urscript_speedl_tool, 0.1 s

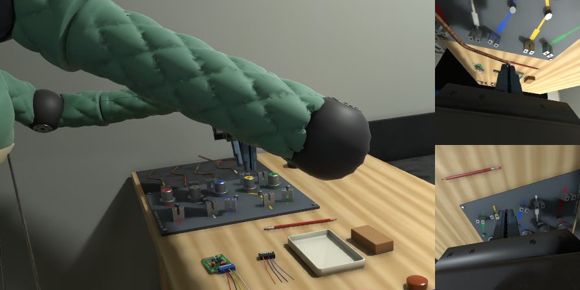R 49 376 1230, 0 100 0, -98 0 -20, 3. L 34 383 1302, 12 82 -56, 98 0 21, 3. Camera 1308, -2 25 97, 100 8 0

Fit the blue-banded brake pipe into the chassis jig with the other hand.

speedl(in_tool([0.001, 0.000, 0.000, 0.00, 0.00, 0.00]), a=5) # right
rq_move(185) # right
speedl(in_tool([0.000, 0.000, 0.000, 0.00, 0.00, 0.00]), a=5) # left
rq_move(254) # left
